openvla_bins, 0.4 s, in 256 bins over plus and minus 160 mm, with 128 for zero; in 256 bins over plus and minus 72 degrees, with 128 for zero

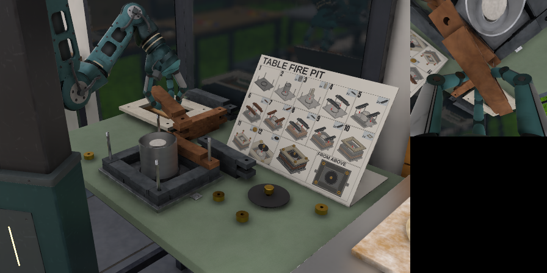R -99 -102 1197, 14 83 54, -84 -20 51, 40, tips 0 -26 150, 30 17 153, -22 12 150. Base. Camera 603, -2 -90 -44

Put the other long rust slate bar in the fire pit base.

114 139 113 119 114 128 44 128 128 128 128 128 128 128 128 128 128 128 128
